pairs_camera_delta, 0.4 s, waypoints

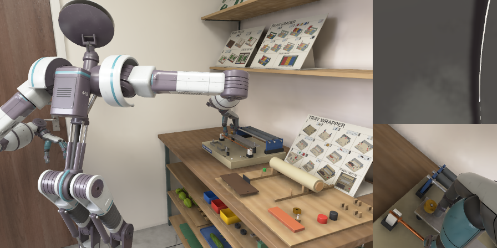R 279 54 1689, 3 97 24, 85 -15 50, 24, tips 21 29 153, 22 91 155, 9 55 92. L -760 203 1564, 19 96 -20, -98 20 7, 93, tips 21 -1 153, 30 -115 154, 6 -115 154. Base. Camera 1397, -2 -97 -24

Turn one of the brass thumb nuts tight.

R: position x=-18 y=-6 z=+29 rotation rx=+0.0 ry=-0.3 rz=+0.1 grip=-3 thumb thumb_x=+0 thumb_y=+0 thumb_z=+0 index index_x=+0 index_y=-5 index_z=-1 middle middle_x=+0 middle_y=+0 middle_z=+0 | L: position x=+0 y=+0 z=+1 grip=+1 thumb thumb_x=+0 thumb_y=+0 thumb_z=+0 index index_x=+0 index_y=+0 index_z=+0 middle middle_x=+0 middle_y=+0 middle_z=+0 | base forward=+0 left=+0 turn_left=+0.1
